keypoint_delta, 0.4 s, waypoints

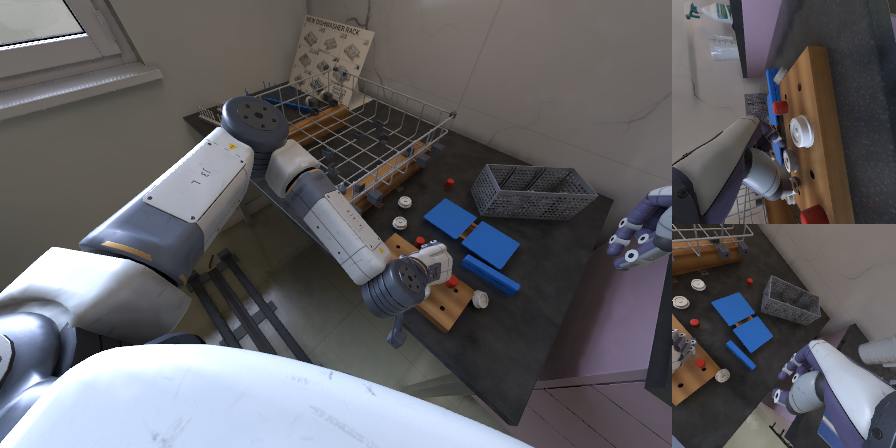R 396 278 165, -13 97 -22, 49 26 83, 5, tips 15 32 125, 16 61 125, 6 44 74, -10 40 66, -21 39 59. L 192 475 270, 2 67 74, -100 0 2, 33, tips 15 -14 125, 15 -80 126, 6 -43 74, -10 -41 66, -21 -39 59. Base. Camera 512, 0 79 62, 100 0 0

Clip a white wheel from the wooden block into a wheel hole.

R499500499502501506498499498t500500499i500500500m500500500r500500500l500500500 L500500500513500500486499501t500490500i500510500m500500500r500500500l500500500 B500500500
